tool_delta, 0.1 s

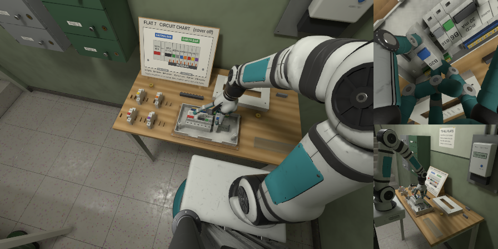R 153 647 377, -11 99 2, 23 0 97, 29, tips 0 -47 147, 111 -36 130, 6 9 148, -6 8 148, 20 7 93. Base. Camera 760, 0 90 44, 100 0 0

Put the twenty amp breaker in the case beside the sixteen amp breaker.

R500500502500500500485t500523493i500500500m487485488r513484488l500500500 B500500500
